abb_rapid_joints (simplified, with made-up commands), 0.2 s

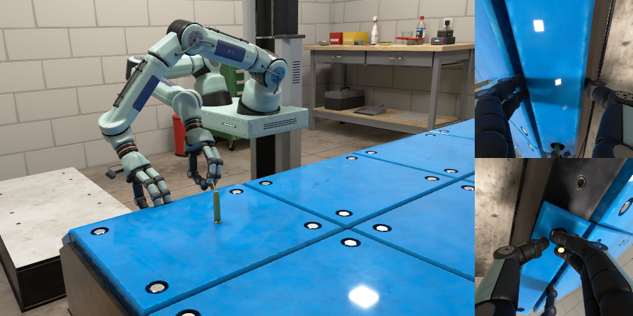R joints -14 93 55 85 89 -49 -167, 468 408 42, 12 57 -81, -33 79 51, 6, tips 0 -20 177, 15 6 174, -15 11 176. L joints 0 65 -11 76 -79 71 108, 665 433 13, -10 62 -78, -1 -78 -62, 103, tips 0 64 176, 15 -63 178, -15 -61 178. Torso joints 300. Camera 1138 1494 483, -56 -78 -28, -80 59 -3
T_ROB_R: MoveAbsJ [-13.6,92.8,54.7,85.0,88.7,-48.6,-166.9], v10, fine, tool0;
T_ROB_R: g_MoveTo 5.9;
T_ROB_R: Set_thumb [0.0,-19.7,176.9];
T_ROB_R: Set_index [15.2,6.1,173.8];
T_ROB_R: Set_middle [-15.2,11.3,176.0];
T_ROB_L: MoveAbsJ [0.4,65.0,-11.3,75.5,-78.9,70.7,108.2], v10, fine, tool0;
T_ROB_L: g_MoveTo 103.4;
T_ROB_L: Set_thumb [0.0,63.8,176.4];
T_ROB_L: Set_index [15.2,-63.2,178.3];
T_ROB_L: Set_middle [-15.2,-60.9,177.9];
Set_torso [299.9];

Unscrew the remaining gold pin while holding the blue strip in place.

T_ROB_R: MoveAbsJ [-14.1,92.8,54.9,84.7,88.7,-48.5,-166.8], v40, fine, tool0;
T_ROB_R: g_MoveTo 25.3;
T_ROB_R: Set_thumb [0.0,-20.0,176.9];
T_ROB_R: Set_index [15.2,31.1,180.8];
T_ROB_R: Set_middle [-15.2,26.3,180.0];
T_ROB_L: MoveAbsJ [0.7,64.9,-11.4,75.5,-79.0,70.5,108.3], v20, fine, tool0;
T_ROB_L: g_MoveTo 88.0;
T_ROB_L: Set_thumb [0.0,52.0,177.3];
T_ROB_L: Set_index [15.2,-61.0,178.5];
T_ROB_L: Set_middle [-15.2,-55.4,178.2];
